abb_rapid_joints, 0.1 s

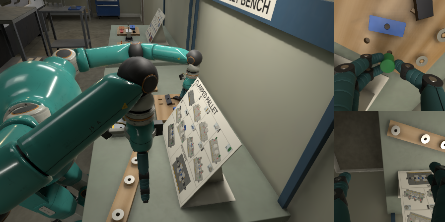R joints 120 110 -68 111 117 -111 -56, 362 -409 260, 0 0 -100, 0 100 0, 126, tips 0 -75 146, 12 74 147, -12 74 147. L joints 110 41 -72 58 -88 95 67, 634 127 85, 0 1 -100, 90 43 0, 15, tips 0 15 145, 12 -17 146, -12 -15 147. Torso joints 417. Base. Camera 346 -761 663, 16 81 -56, 98 -17 3
T_ROB_R: MoveAbsJ [119.8,110.3,-67.7,111.2,116.7,-110.5,-56.3], vmax, fine, tool0;
T_ROB_R: g_MoveTo 126.1;
T_ROB_R: Set_thumb [0.0,-74.9,145.6];
T_ROB_R: Set_index [11.5,73.7,146.7];
T_ROB_R: Set_middle [-11.5,73.7,146.7];
T_ROB_L: MoveAbsJ [110.3,40.6,-71.7,57.7,-88.5,94.6,66.5], vmax, fine, tool0;
T_ROB_L: g_MoveTo 14.6;
T_ROB_L: Set_thumb [0.0,15.5,145.3];
T_ROB_L: Set_index [11.5,-16.9,146.2];
T_ROB_L: Set_middle [-11.5,-15.5,146.6];
Set_torso [416.9];
Set_base [0.0,0.0,0.0];

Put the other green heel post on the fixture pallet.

T_ROB_R: MoveAbsJ [119.9,110.3,-67.6,111.3,116.8,-110.6,-56.1], vmax, fine, tool0;
T_ROB_R: Set_index [11.5,73.6,146.8];
T_ROB_R: Set_middle [-11.5,73.6,146.8];
T_ROB_L: MoveAbsJ [112.4,47.4,-69.6,66.8,-85.5,99.1,68.1], vmax, fine, tool0;
T_ROB_L: g_MoveTo 0.2;
T_ROB_L: Set_thumb [0.0,4.2,140.8];
T_ROB_L: Set_index [11.5,-8.2,143.4];
T_ROB_L: Set_middle [-11.5,-6.9,143.3];
Set_base [-0.1,0.1,0.0];
